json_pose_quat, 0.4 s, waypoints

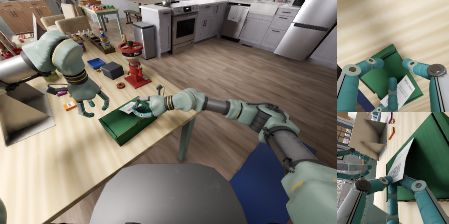R 493 147 900, 11 93 -34, -21 -32 -93, 0, tips 0 -9 145, 5 2 145, -5 2 146. L 461 299 938, 10 10 -99, 68 72 14, 40, tips 0 29 147, 24 -14 146, -24 -14 147. Base. Head 0 47. Camera 106 1 1300, 68 0 -73, 0 -100 0
{"right": {"position": [0.493, 0.147, 0.900], "rotation": [0.573, -0.811, 0.118, 0.017], "gripper": 0.000, "thumb": [0.000, -0.009, 0.145], "index": [0.005, 0.002, 0.145], "middle": [-0.005, 0.002, 0.146]}, "left": {"position": [0.461, 0.299, 0.938], "rotation": [0.028, 0.368, 0.927, 0.065], "gripper": 0.040, "thumb": [0.000, 0.029, 0.147], "index": [0.024, -0.014, 0.146], "middle": [-0.024, -0.014, 0.147]}, "base": [0.000, 0.000, 0.000], "head": [-0.002, 0.819]}

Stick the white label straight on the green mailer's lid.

{"right": {"position": [0.489, 0.142, 0.885], "gripper": 0.020, "thumb": [0.000, 0.011, 0.133], "index": [-0.019, -0.011, 0.126], "middle": [0.021, -0.012, 0.125]}, "left": {"index": [0.024, -0.014, 0.147]}}
